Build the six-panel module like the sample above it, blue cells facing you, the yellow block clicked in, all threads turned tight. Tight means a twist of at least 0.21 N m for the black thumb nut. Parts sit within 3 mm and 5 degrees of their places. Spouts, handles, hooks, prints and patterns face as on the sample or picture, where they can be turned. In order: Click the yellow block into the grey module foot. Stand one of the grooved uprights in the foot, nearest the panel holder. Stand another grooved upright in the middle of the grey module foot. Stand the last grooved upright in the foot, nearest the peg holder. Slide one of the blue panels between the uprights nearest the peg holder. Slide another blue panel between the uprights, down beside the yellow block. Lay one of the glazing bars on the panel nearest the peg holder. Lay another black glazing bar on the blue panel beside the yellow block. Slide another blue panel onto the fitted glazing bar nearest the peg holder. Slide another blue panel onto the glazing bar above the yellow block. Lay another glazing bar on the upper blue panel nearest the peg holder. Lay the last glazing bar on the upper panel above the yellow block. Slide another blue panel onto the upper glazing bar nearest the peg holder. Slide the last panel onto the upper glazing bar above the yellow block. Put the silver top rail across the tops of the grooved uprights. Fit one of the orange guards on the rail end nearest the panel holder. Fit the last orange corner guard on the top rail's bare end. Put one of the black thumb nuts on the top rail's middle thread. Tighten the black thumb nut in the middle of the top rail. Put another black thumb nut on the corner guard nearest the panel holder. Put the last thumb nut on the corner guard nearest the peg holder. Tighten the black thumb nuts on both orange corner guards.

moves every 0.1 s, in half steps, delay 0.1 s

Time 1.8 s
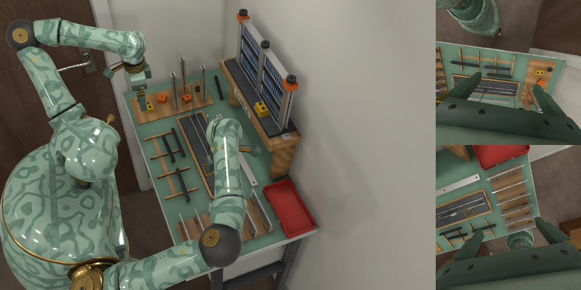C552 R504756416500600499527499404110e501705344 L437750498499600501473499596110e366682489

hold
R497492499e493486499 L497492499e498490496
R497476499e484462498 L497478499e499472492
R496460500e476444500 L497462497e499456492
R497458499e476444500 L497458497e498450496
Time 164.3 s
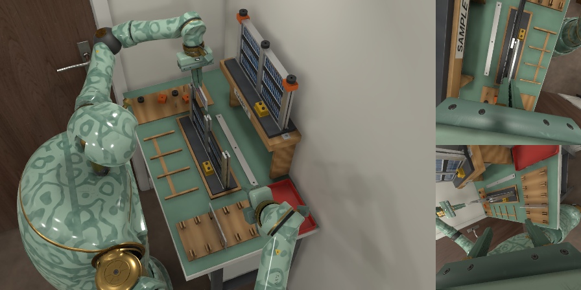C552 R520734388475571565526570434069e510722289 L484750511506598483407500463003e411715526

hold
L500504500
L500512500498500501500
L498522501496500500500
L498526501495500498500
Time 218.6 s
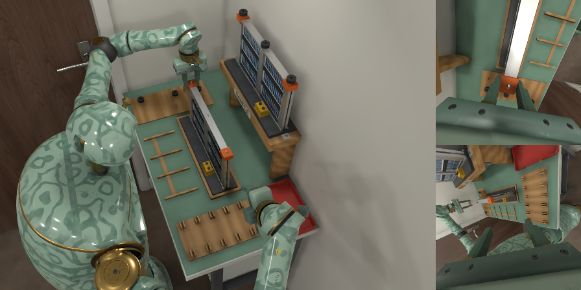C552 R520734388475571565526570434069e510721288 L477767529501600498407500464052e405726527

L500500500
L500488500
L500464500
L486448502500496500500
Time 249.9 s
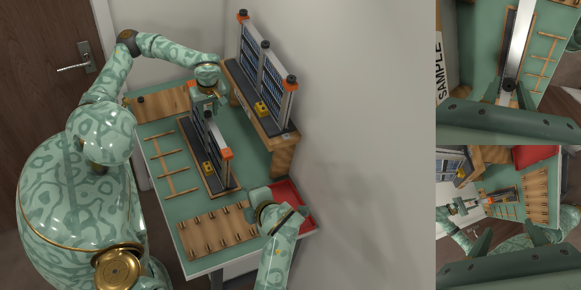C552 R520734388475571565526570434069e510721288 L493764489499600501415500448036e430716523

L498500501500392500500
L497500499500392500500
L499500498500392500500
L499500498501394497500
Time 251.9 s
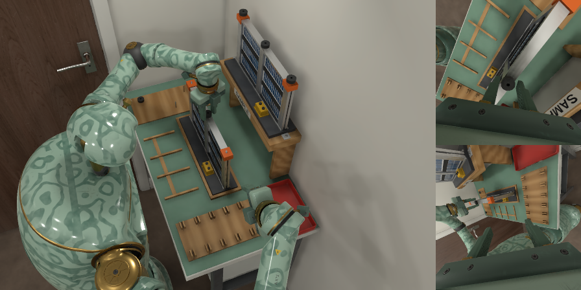C552 R520734388475571565526570434069e510721288 L493764489499600500574500567036e433728524

hold
hold
hold
L500500500500524500500
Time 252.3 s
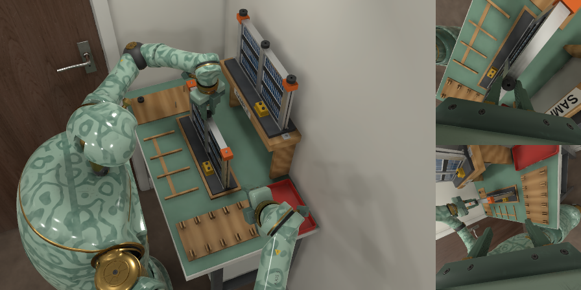C552 R520734388475571565526570434069e510721288 L493764489499600500574500568027e433728524

L500500500500566500500
L500500500500596500500
L500500500500606500500
L500500500500608500500
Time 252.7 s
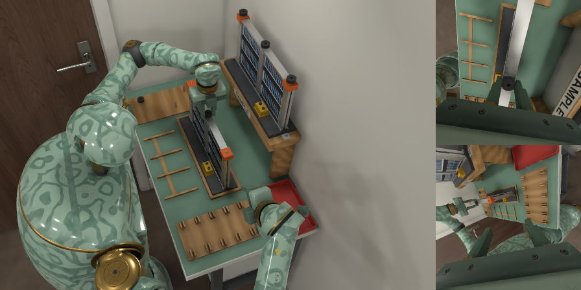C552 R520734388475571565526570434069e510721289 L493764489499600500599501515027e433726524

L501500502500608500500
L501500502500610500500
L501500502500608500500
L501500502500610500500
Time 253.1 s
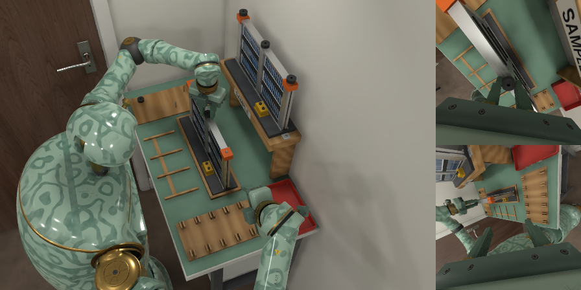C552 R520734388475571565526570434069e510721288 L492764489499600500580501440027e432722524

L503500501502608499500
L503498501502608499500
L503498501502610499500
L503498501502610499500
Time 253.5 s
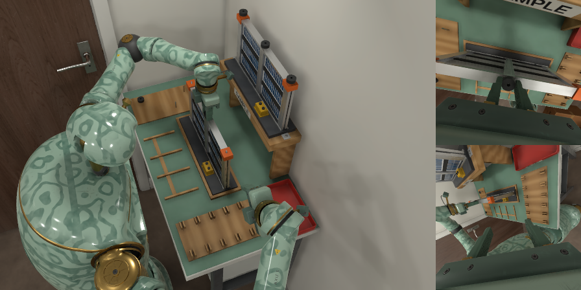C552 R520734388475571565526570434069e510721289 L492764489499600500515501401027e431720524

L503498501502610499500
L504498498502610499500
L504498498502608499500
L504498498502608499500
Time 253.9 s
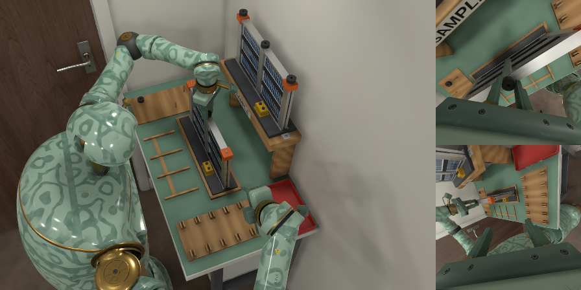C552 R520734388475571565526570434069e510721289 L492764490499600501440500420027e430717524

L504498498502610499500
L503496497502610499500e501478497
L503496497500608500500
L503496497500610500500
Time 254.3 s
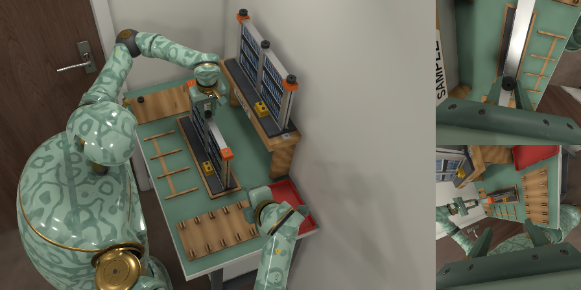C552 R520734388475571565526570434069e510721288 L493764490499600501401499486027e430714523

L503496497500608500500
L503496497500610500500
L502496495500608500500
L502496495500586500500
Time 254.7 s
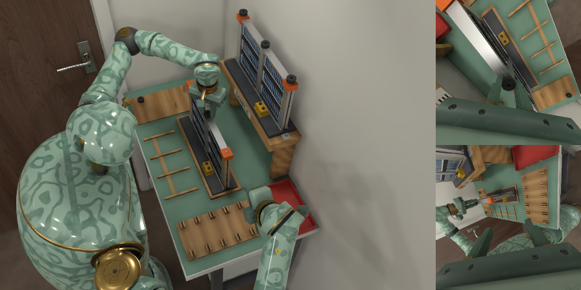C552 R520734388475571565526570434069e510721288 L493764490500600501420499559027e429712523

L500494496500544500500
L500494496500514500500
hold
hold
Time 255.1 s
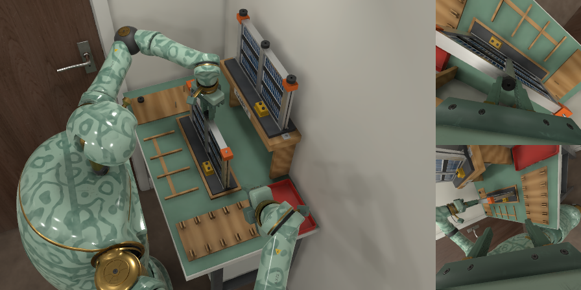C552 R520734388475571565526570434069e510721288 L493764490500600501433499574027e429712523

L500494496500500500510
L500494496500500500509
hold
L500500500
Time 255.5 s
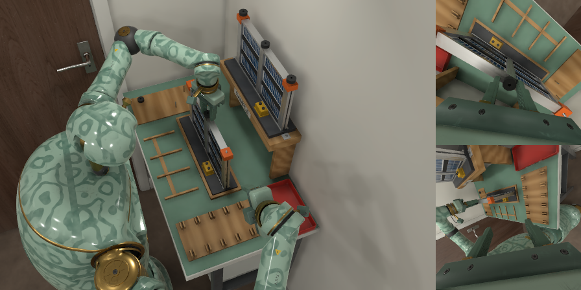C552 R520734388475571565526570434069e510721288 L493763489500600501433499574036e430711523

L499500503500476500500
L498500501500434500500
L497500499500404500500
L497500499500394500500
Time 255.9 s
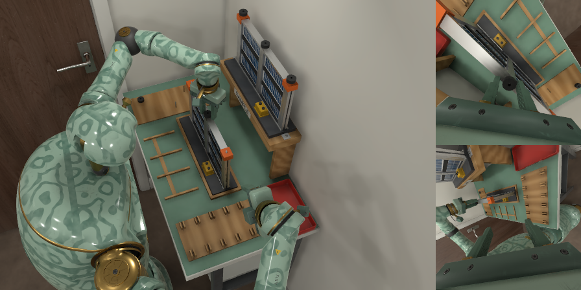C552 R520734388475571565526570434069e510721288 L493764489499600501409499542036e430713523

L498500501500394500500
L500500500499392498500
L499500498499392498500
L497500499500392500500
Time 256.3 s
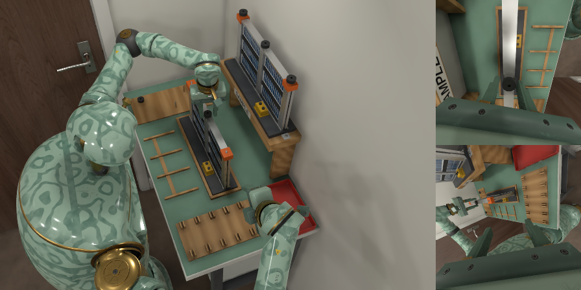C552 R520734388475571565526570434069e510721288 L493764489500600501406500465036e430715523

L498500501500392500500
L498500501502392499500
L500500500502392499500
L499500498500394500500e503508501
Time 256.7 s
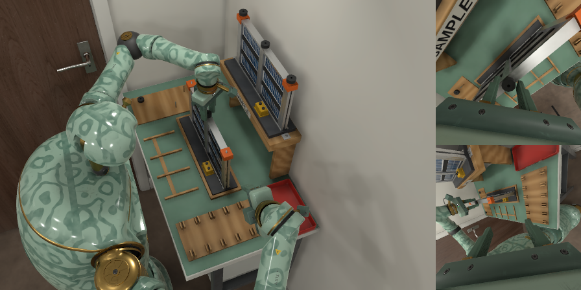C552 R520734388475571565526570434069e510721288 L493764489499600501459501409036e431718524

L499500498499394498500
L497498499500392500500
L497498499500392500500
L500500500500392500500
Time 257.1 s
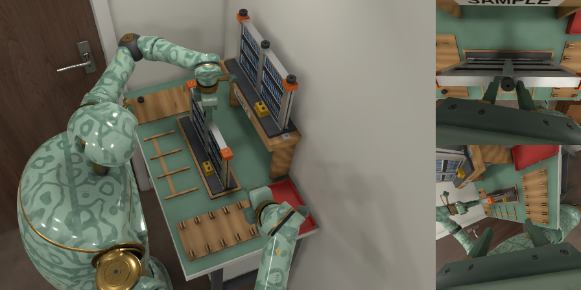C552 R520734388475571565526570434069e510722289 L493764489499600501526501403036e431719524

L500500500500394500500
L500498500500392500500
L499498498502392499500
L499500498502394499500
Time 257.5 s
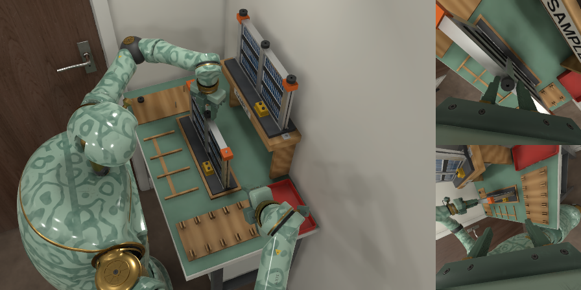C552 R520734388475571565526570434069e510722289 L493764489499600501591501458036e432723524

L499500498499394498500
L500500500499392498500
L500500500500392500500
L500498500500392500500
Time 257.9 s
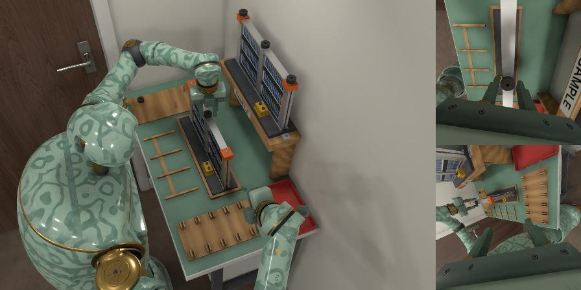C552 R520734388475571565526570434069e510722289 L493764489500600501594500535036e433727524

L500498500500416500500
L498500501500458500500
hold
hold
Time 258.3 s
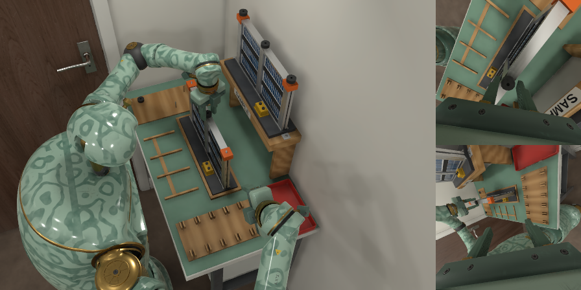C552 R520734388475571565526570434069e510722289 L493764489499600501574500568036e433728524

L500498500500502500465
hold
hold
hold
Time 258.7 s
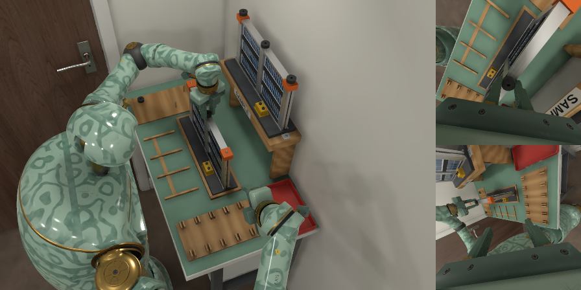C552 R520734388475571565526570434069e510722289 L493764489499600501574500567027e433728524

L500498500500524500500
L500498500500564500500
L500498500500596500500
L500498500500604500500
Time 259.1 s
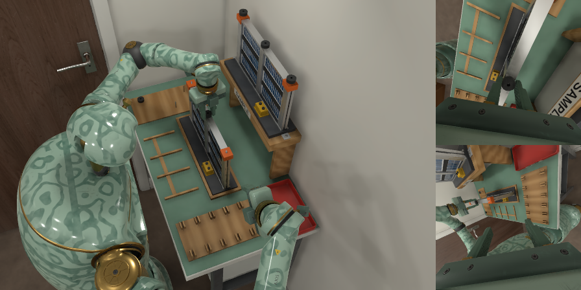C552 R520734388475571565526570434069e510722289 L493764489500600501594500533027e433727524

L500498500501606502500
L500498500501608502500
L500498500501610502500
L501498502501608502500
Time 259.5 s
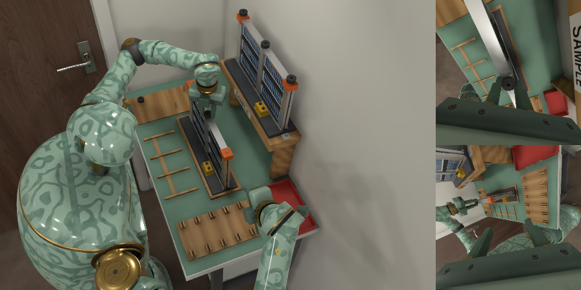C552 R520734388475571565526570434069e510722289 L493764489499600501591501458027e432723524

L503498501501608502500
L503498501500608500500
L500498500500608500500
L502498499502606499500
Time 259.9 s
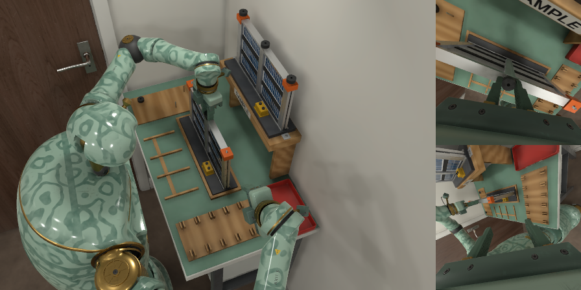C552 R520734388475571565526570434069e510722289 L492764489499600500536501407027e431721524

L503498501502608499500
L503498501502608499500e498476496
L504498498502608499500
L504498498502608499500
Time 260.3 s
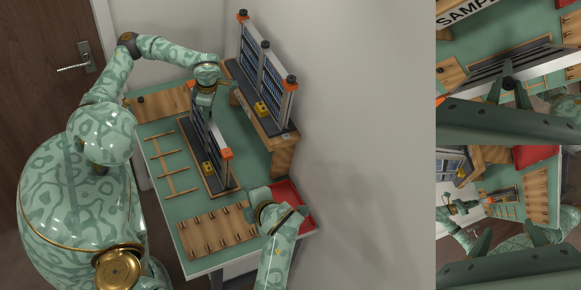C552 R519734388475571565526570434069e510721288 L492764489499600501460500408027e430717524

L504498498500608500500
L502496499500608500500
L500496500502608499500
L500496500502608499500
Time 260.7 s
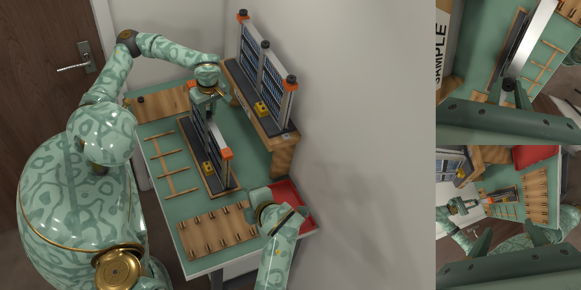C552 R520734388475571565526570434069e510721288 L493764489499600501407500462025e430715523

L503496501500610500500
L503496501500610500500
L503496501500588500500
L502496499502548499500
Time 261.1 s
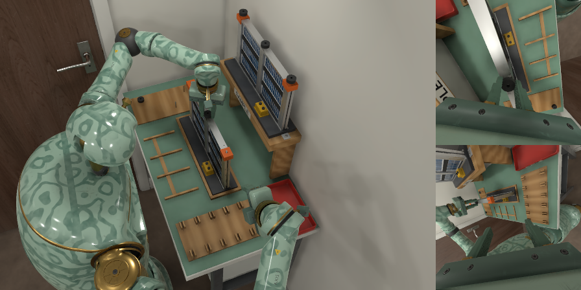C552 R520734388475571565526570434069e510721288 L493764489499600501405499531027e430713523

hold
hold
L502496499499504498516
hold
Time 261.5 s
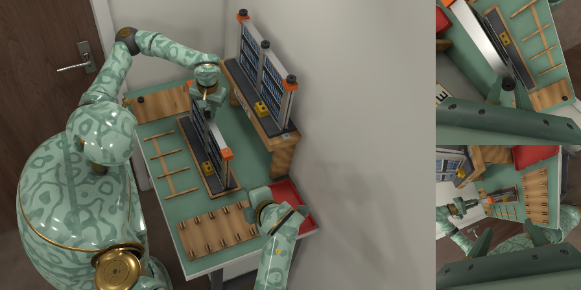C552 R520734388475571565526570434069e510721288 L493764489500600501407499538041e430713523

hold
hold
hold
hold
L499472503500498500500
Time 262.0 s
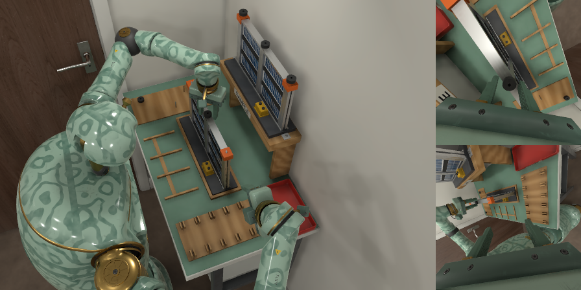C552 R520734388475571565526570434069e510721288 L493764489500600501408500539042e430713523

L498450514500496500511
L491456548500486500500
L485480584500476500500
L483494604500472500500
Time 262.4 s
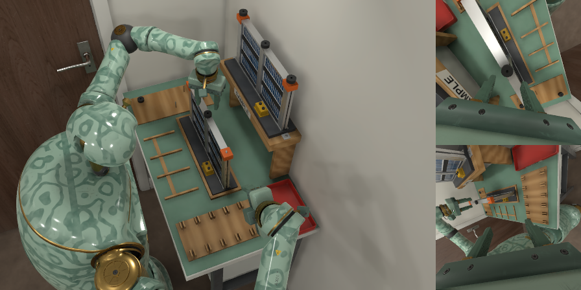C552 R520734388475571566526570434069e510721288 L492756499500600501404500529053e425711524

L483498609500470500500
L483498609503468501500
L483498609503468501500
L481500609502470499500
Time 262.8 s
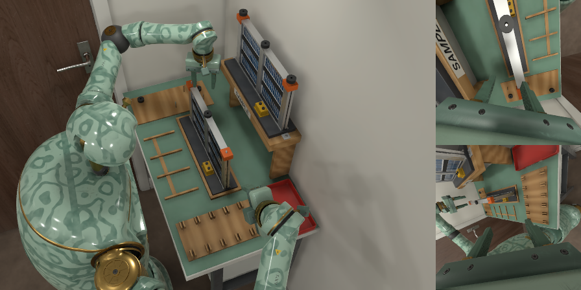C552 R520734388475571565526570434069e510721288 L488756522499600501400499507053e417713525

L481500609502470499500
L483500609503468501500
L484498610501468502500
L483500613502468499500
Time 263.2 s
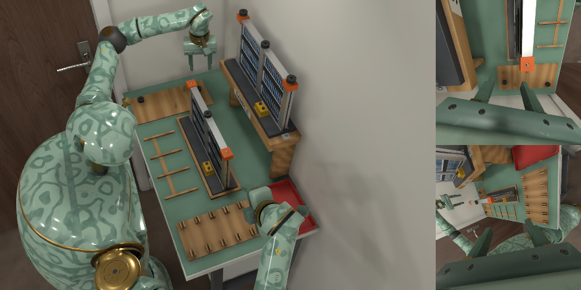C552 R520734388475571565526570434069e510721288 L484756545499600500401499484053e416714526

L483502609502470499500
L483510600503472501500
L488522586503476501500
L493548562503482501500
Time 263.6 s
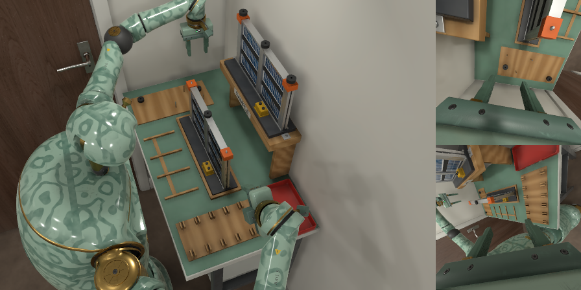C552 R520734388475571565526570434069e510721288 L481758566498600500406498465053e423714525

L496572539502490499500
L497592519
L499602507502498499500
L498610501
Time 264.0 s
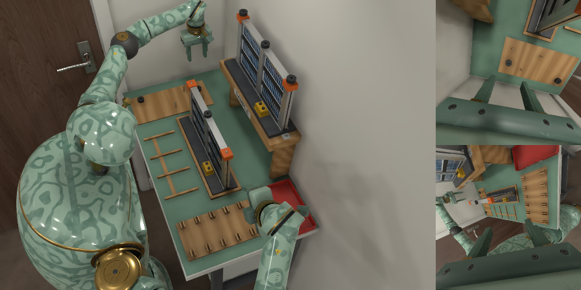C552 R520734388475571565526570434069e510721288 L480776571498600501408498460053e424721526

L500610500502500499500
L500606500
L499598498
L499572498
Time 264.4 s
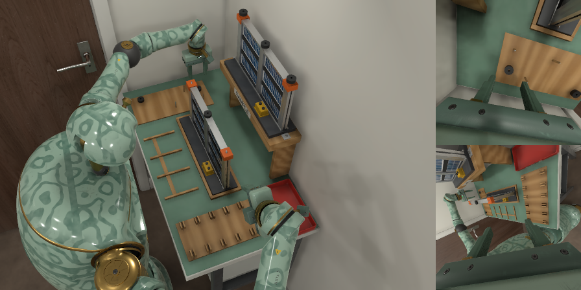C552 R520734388475571565526570434069e510721288 L480799571498600501408499461053e425731526

L500546500
L500522500
hold
hold
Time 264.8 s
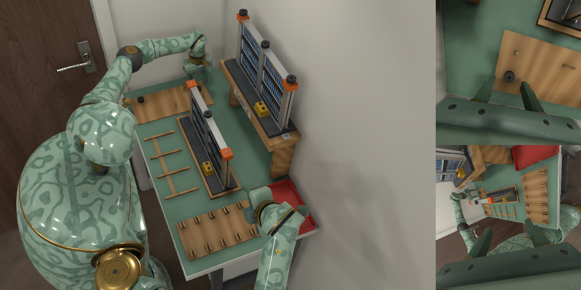C552 R520734388475571565526570434069e510721288 L480806571498600501408499461053e426734526

hold
hold
L497510499
L497524499
L497532499
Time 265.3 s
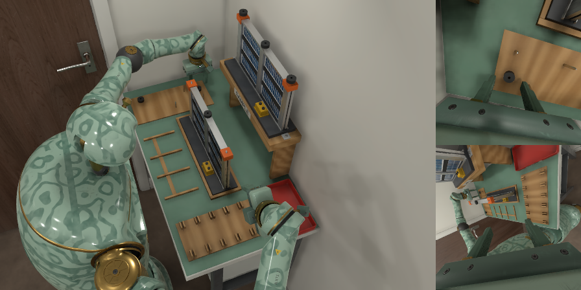C552 R520734388475571565526570434069e510721288 L479807571498600502408499461053e426735526

L498534501
L500526500
L499516498
hold
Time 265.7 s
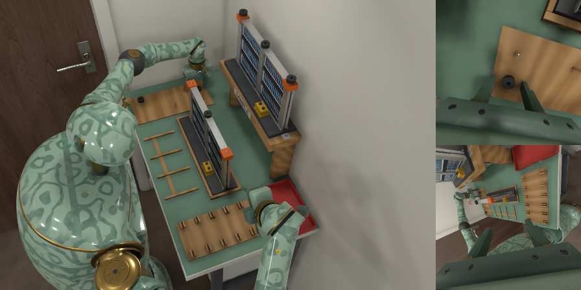C552 R520734388475571565526570434069e510721288 L479813571498600501408499461053e428737525

hold
L500498500
L500500500500500500460
L500500500500500500460
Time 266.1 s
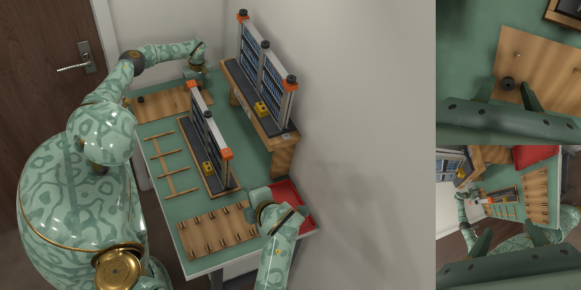C552 R520734388475571565526570434069e510721288 L479814571498600502408499461048e428737525

L500498500500500500467
hold
L500488500
L500468500
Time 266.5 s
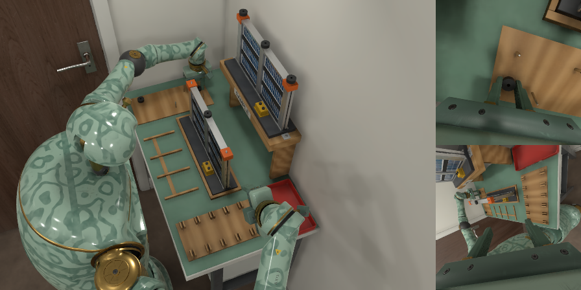C552 R520734388475571565526570434069e510721288 L479814571498600501408499461026e428737525

L497440499
L499412498e480452505
L497394499
L499390498
